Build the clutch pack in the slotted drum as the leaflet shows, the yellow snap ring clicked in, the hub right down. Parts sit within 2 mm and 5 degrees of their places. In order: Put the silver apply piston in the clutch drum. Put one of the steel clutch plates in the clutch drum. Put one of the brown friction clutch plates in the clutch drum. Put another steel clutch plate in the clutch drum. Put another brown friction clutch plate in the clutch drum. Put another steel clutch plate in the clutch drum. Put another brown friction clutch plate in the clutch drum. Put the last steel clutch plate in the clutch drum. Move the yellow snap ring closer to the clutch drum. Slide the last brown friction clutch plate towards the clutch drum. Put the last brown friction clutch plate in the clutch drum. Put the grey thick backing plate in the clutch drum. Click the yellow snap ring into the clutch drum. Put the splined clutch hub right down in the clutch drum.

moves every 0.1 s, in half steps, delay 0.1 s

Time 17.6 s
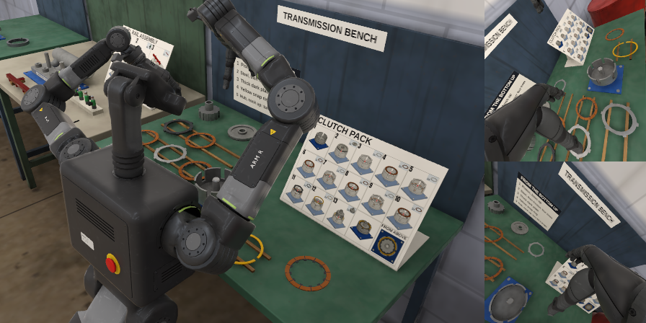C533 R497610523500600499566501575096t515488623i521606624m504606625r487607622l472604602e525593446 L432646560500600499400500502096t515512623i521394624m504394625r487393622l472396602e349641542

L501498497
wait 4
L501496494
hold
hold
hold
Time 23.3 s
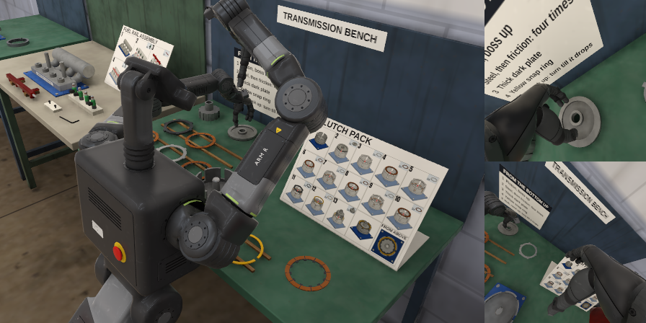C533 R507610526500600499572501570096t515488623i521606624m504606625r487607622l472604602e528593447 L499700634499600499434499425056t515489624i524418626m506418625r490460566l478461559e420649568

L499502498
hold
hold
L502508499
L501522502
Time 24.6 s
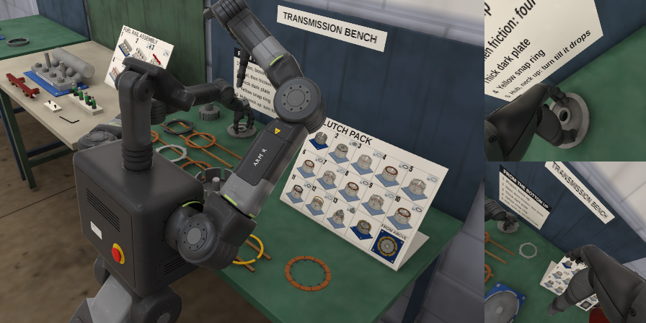C533 R506610525500600499572500570096t515488623i521606624m504606625r487607622l472604602e528593447 L499709635500600499434499425057t514489624i524418626m506418625r490460566l478461559e423654568

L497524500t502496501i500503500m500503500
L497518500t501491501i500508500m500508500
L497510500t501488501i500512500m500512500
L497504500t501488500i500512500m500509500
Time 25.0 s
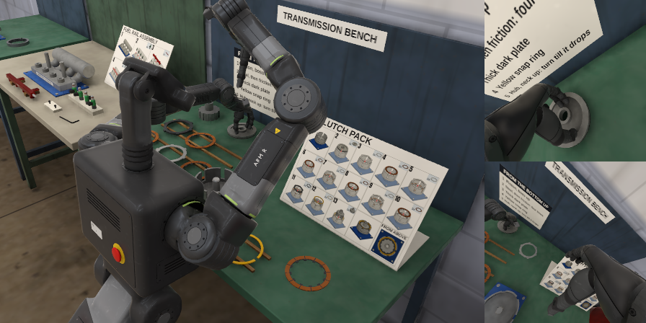C533 R506610526500600499572501570096t515488623i521606624m504606625r487607622l472604602e528593447 L499708634499600499434499425050t514488624i524425626m506422626r490460566l478461559e423654568

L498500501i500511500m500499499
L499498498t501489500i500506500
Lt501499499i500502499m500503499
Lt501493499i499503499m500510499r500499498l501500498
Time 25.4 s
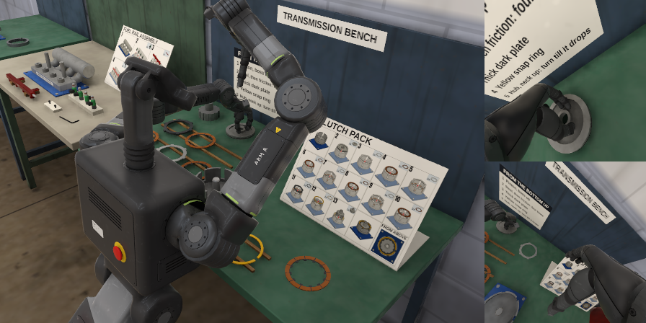C533 R507610526500600499572501570096t515488623i521606624m504606625r487607622l472604602e528593447 L499709635500600500434500425031t515475624i524435625m506423625r490460566l478461559e422654568

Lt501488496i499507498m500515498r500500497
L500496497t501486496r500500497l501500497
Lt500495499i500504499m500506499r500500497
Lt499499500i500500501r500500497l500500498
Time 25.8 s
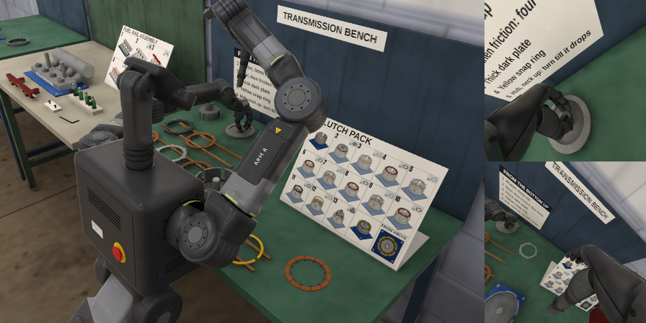C533 R507610526500600499572501570096t515488623i521606624m504606625r487607622l472604602e528593447 L499708635500600500434500425016t517468622i523441624m506433624r490460562l479460556e421654568

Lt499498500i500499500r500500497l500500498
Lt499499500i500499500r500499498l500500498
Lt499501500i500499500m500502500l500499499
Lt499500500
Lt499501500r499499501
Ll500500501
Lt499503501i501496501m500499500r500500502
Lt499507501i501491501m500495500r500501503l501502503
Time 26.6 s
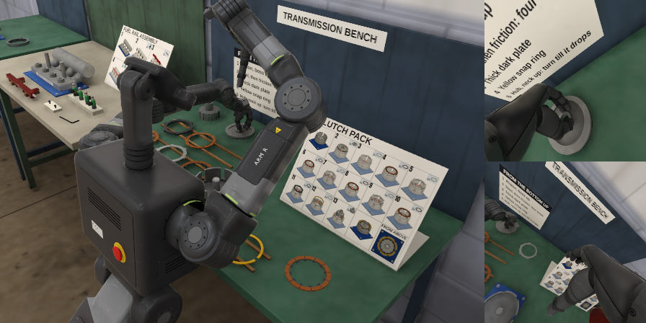C533 R507610526500600499572501570096t515488623i521606624m504606625r487607622l472604602e528593447 L499708635500600500434500425018t516469623i523440624m506434624r490459560l478459555e421654568

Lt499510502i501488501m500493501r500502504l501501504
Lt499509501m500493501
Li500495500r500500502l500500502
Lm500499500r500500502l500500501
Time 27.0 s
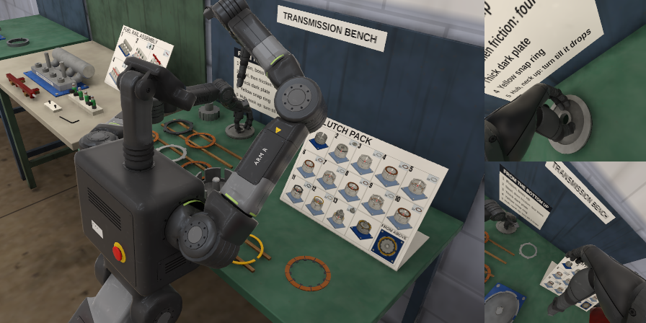C533 R507610526500600499572501570096t515488623i521606624m504606625r487607622l472604602e528593447 L499709635500600500434500425037t515479625i524428625m507427625r490461564l479461559e421654568

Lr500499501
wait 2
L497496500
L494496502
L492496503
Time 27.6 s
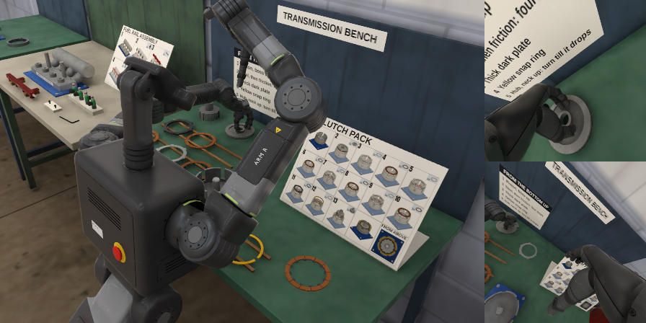C533 R507610526500600499572501570096t515488623i521606624m504606625r487607622l472604602e528593447 L499708635500600500434500425039t515480624i524427625m507426625r490460566l479461559e421654568

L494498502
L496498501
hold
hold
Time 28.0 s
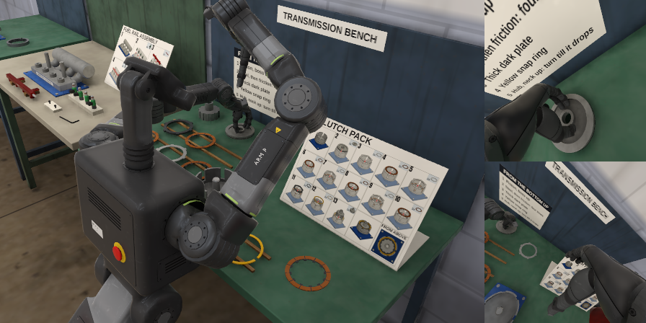C533 R507610526500600499572501570096t515488623i521606624m504606625r487607622l472604602e528593447 L498709636500600500434500425039t515480624i524427625m507426625r490460566l479461559e421654568

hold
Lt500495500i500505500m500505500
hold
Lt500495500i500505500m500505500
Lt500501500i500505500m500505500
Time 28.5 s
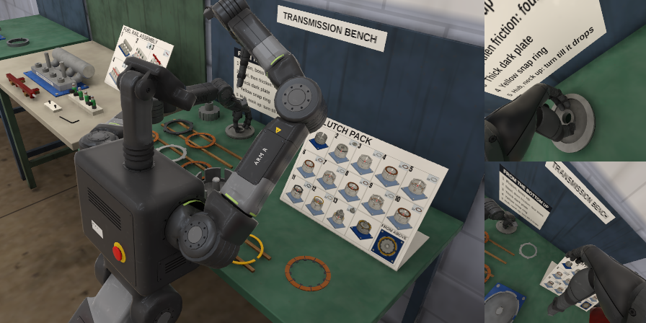C533 R507610526500600499572501570096t515488623i521606624m504606625r487607622l472604602e528593447 L498709636500600500434500425032t515478625i524431625m507430625r490460566l479461559e421654568

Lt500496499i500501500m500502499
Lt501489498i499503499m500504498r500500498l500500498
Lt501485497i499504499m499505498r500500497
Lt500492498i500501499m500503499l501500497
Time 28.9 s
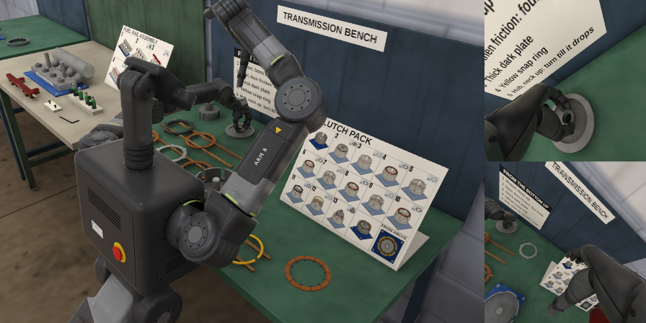C533 R507610526500600499572501570096t515488623i521606624m504606625r487607622l472604602e528593447 L498708636500600500434500425026t516474624i523435625m506431625r490460564l478461558e421654568

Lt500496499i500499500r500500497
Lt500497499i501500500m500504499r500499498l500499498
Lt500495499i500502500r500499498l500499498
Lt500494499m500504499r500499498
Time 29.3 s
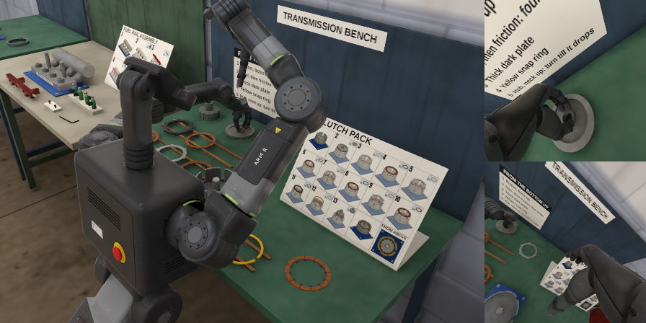C533 R507610526500600499572501570096t515488623i521606624m504606625r487607622l472604602e528593447 L498708636500600500434500425022t516471623i524436624m506433625r490459561l479460555e421654568

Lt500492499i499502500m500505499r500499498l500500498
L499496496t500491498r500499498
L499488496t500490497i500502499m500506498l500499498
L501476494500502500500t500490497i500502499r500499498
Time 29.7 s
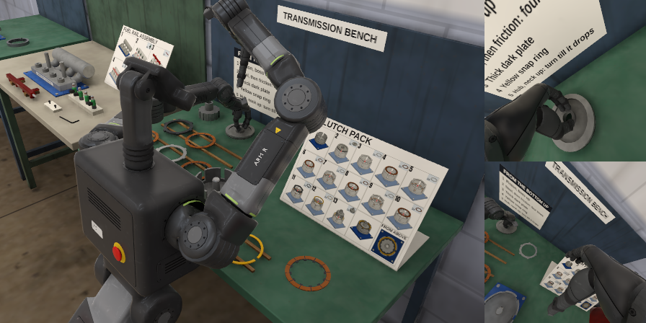C533 R507610526500600499572501570096t515488623i521606624m504606625r487607622l472604602e528593447 L498708636500600500434500425020t516470624i523438624m507432625r490458559l478460553e421653568

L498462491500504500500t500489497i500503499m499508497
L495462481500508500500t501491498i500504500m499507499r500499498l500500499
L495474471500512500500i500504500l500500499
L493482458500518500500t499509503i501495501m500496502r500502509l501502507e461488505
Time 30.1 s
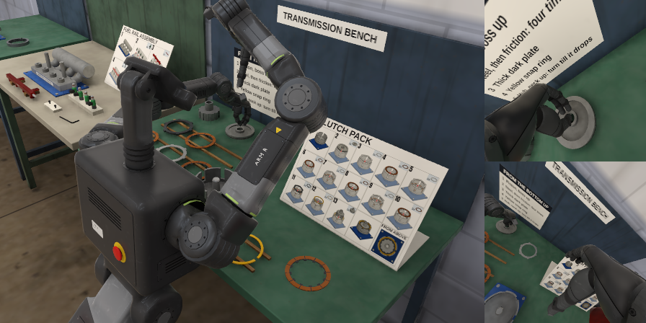C533 R507610526500600499572501570096t515488623i521606624m504606625r487607622l472604602e528593447 L497702633500600500430500428001t516458620i523442624m506441623r490457557l478459552e417651569

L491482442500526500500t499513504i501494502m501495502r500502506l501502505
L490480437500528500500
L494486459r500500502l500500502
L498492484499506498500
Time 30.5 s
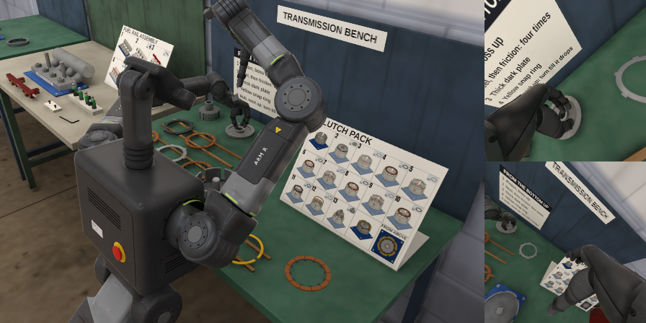C533 R506610526500600499572501570096t515488623i521606624m504606625r487607622l472604602e528593447 L495699623500600501420500440019t515470624i524436626m507436625r490459563l479461557e408649570

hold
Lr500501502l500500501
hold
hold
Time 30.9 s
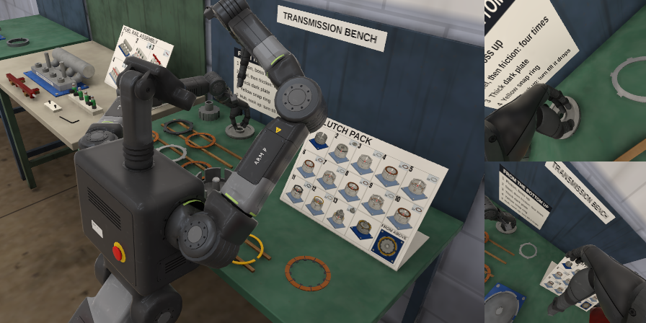C533 R507610526500600499572501570096t515488623i521606624m504606625r487607622l472604602e528593447 L496699623500600500420500440020t515471624i524436626m507436625r490460566l479461559e408649570

L500496500500496500500t500505500i500495500m500494500
L501496504500492500500t500511500i500489500m500489501
L501494512500484500500t500515500i500484500m500484500
L502494516500476500500t500514500i500486500m500487500
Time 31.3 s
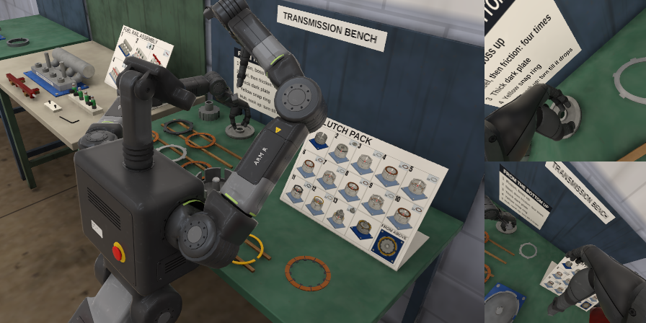C533 R507610526500600499572501570096t515488623i521606624m504606625r487607622l472604602e528593447 L496699624501600500423500436039t515480624i524426626m507426626r490460566l479461559e409649570

L503492523501468502500
L505492526501464502500
L503490528502462499500
L503492528502462499500
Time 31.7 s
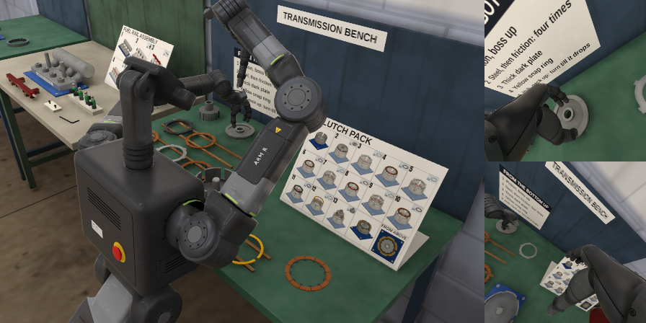C533 R507610526500600499572501570096t515488623i521606624m504606625r487607622l472604602e528593447 L496698630500600500441500419056t515489624i524418626m507418625r490460566l479461559e414648569

L502492526501462502500
L504494525501466502500
L503500520501472502500
L501508514500478500500
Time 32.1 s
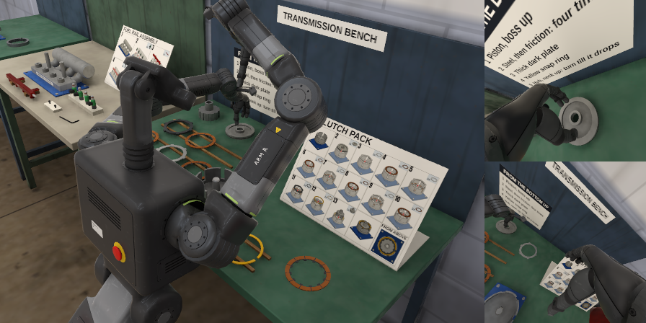C533 R507610526500600499572501570096t515488623i521606624m504606625r487607622l472604602e528593447 L497697636500600500462500408056t515489624i524418626m507418625r490460566l479461559e422647568

L500514507500488500500
L498516501501494502500
L500510497
hold
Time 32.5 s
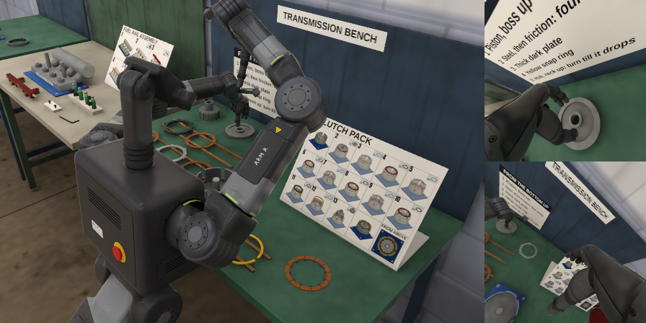C533 R507610526500600499572501570096t515488623i521606624m504606625r487607622l472604602e528593447 L497701637499600500468500405056t515489624i524418626m507418625r490460566l479461559e425649567

hold
hold
L498506497
L496518495
L496536495500500497500e496512501
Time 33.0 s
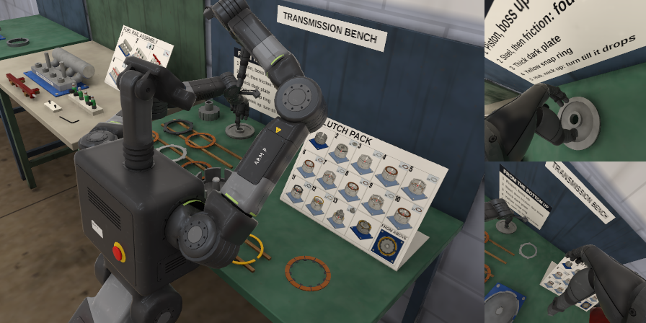C533 R507610526500600499572501570096t515488623i521606624m504606625r487607622l472604602e528593447 L497703637499600500468500405056t515489624i524418626m507418625r490460566l479461559e424650567

L498544497
L498536497
L499524496
hold
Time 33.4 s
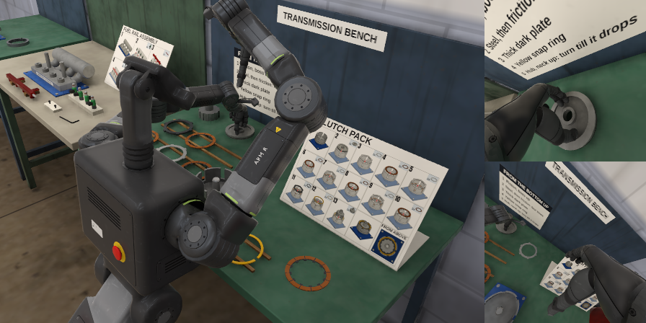C533 R507610526500600499572501570096t515488623i521606624m504606625r487607622l472604602e528593447 L496710637501600500468501405056t515489624i524418626m507418625r490460566l479461559e424652567

Lm500499500
hold
hold
L500500497t500493500i500505499m500505500
L500496497t500488500i500511500m500511500
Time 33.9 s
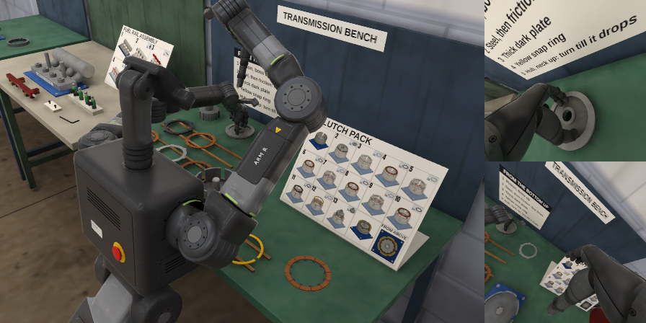C533 R507610526500600499572501570096t515488623i521606624m504606625r487607622l472604602e528593447 L496710637501600500468500405056t515489624i524417626m507418625r490460566l479461559e424652567

Li500512500m500512500
Lt500489500i500512500m500512500
Lt500490500i500506500m500505500
Lt500495500m500499500
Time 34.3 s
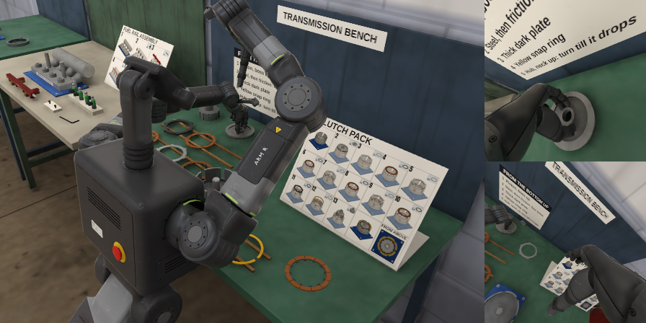C533 R507610526500600499572501570096t515488623i521606624m504606625r487607622l472604602e528593447 L497710637501600500468500405033t515478625i524431626m507430626r490460566l479461559e424652567

Lt500496499i499503499m500503499r500499499
Lt501490497i499506498m499507497r500500497l500500498
Lt501487496i499508498m499509497l501500497
Lt501490498i499506499m500506498r500500497
Lt501488498i499507499m500507499r500500497l501499497
Lr500500497
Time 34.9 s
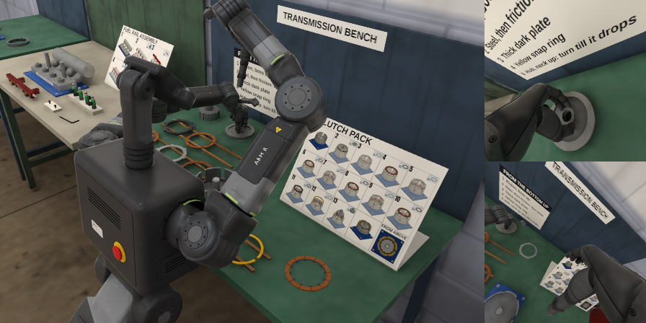C533 R507610526500600499572501570096t515488623i521606624m504606625r487607622l472604602e528593447 L497710637501600500468500405031t515477624i524432625m506430625r491460562l479461556e424652567

Lr500500497l500500498
Lm500507498r500500497l500500498
L499494496
L499486496t500488497r499499497l500499498
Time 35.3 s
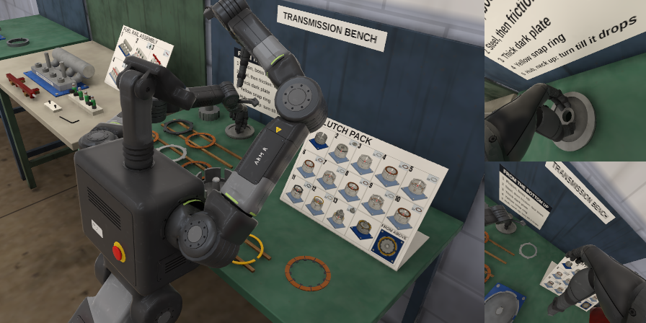C533 R507610526500600499572501570096t515488623i521606624m504606625r487607622l472604602e528593447 L497710637501600500468500405031t515477624i524432626m506431626r491460559l479460553e424652567

L500474493500502500500
L499460478500510500500t500487497l500499498
L494454462500518500500t501485496i499507498m500508497r500499499
L490458444500528500500t501483496i499508498m500509497l500499499
